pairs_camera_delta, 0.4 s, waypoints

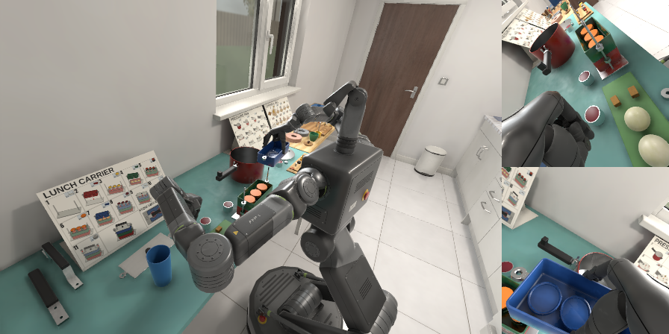R 113 -92 1125, -19 92 35, -86 -33 40, 87, tips 14 -7 124, 24 97 127, 6 94 126, -10 42 56, -22 41 51. L -219 199 881, -8 86 51, -44 43 -79, 0, tips 21 -44 80, 18 -48 125, 6 -44 75, -10 -40 66, -22 -39 60. Base. Camera 764, 9 -85 -51

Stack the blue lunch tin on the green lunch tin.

R: position x=-48 y=+46 z=-73 rotation rx=-0.2 ry=+0.6 rz=+0.4 grip=-14 thumb thumb_x=+3 thumb_y=+47 thumb_z=+0 index index_x=-2 index_y=-18 index_z=+2 middle middle_x=+0 middle_y=-23 middle_z=-3 ring ring_x=+0 ring_y=+0 ring_z=+0 little little_x=+1 little_y=+0 little_z=+0 | L: position x=+0 y=+0 z=+0 rotation rx=+0.1 ry=+0.0 rz=+0.0 thumb thumb_x=+0 thumb_y=+0 thumb_z=+0 index index_x=+0 index_y=+0 index_z=+0 middle middle_x=+0 middle_y=+1 middle_z=+0 ring ring_x=+0 ring_y=+0 ring_z=+0 little little_x=+0 little_y=+0 little_z=+0 | base forward=+0 left=+0 turn_left=+0.0
